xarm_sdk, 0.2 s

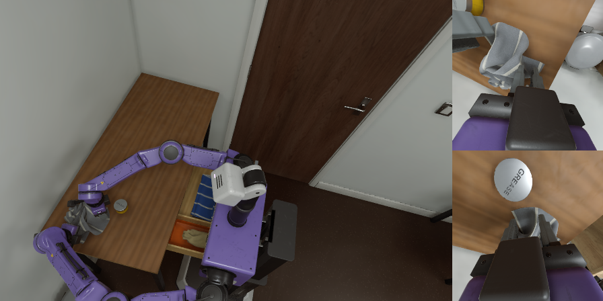R 605 -3 169, 0 0 -100, -62 79 0, 45. L 651 114 169, 0 -38 -93, 0 93 -38, 17. Base. Camera 138 354 1365, 1 -58 -82, -97 -21 14
right.set_servo_cartesian([604.9, -3.0, 169.4, 180.0, 0.1, -141.9])
right.set_gripper_position(410)
left.set_servo_cartesian([650.6, 114.3, 168.5, -157.9, -0.1, -179.8])
left.set_gripper_position(150)
base.move(0.0, 0.0, 0.0)

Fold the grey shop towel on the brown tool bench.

right.set_servo_cartesian([605.1, -2.9, 164.2, 180.0, 0.1, -141.9])
left.set_servo_cartesian([650.2, 113.6, 164.3, -157.9, -0.1, -179.8])
base.move(-0.1, 0.0, 0.0)
